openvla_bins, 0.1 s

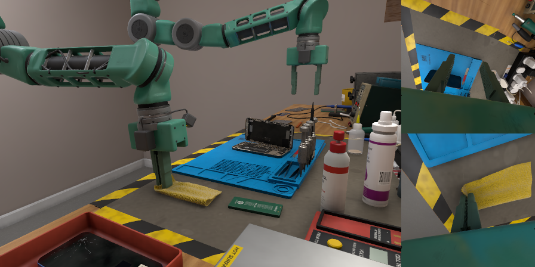R -71 113 533, 11 98 18, 82 1 -57, 2. L 326 -126 830, 3 97 23, 85 10 -53, 56. Camera 228, -4 -97 -23

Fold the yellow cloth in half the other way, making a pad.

128 128 128 128 128 128 7 128 128 128 128 128 128 136
